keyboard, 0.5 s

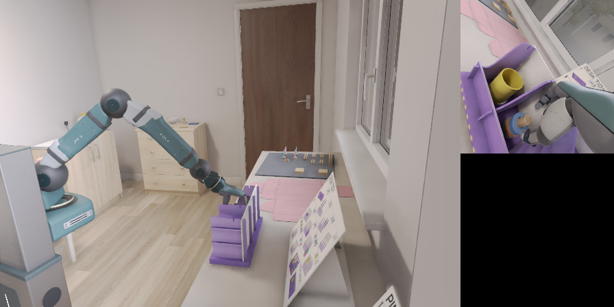R 1 558 1097, 11 99 -9, 97 -8 24, 31, tips 16 14 124, 15 79 125, 6 43 74. Base. Camera 669, -1 28 96, 100 5 0

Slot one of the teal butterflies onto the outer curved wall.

> r69
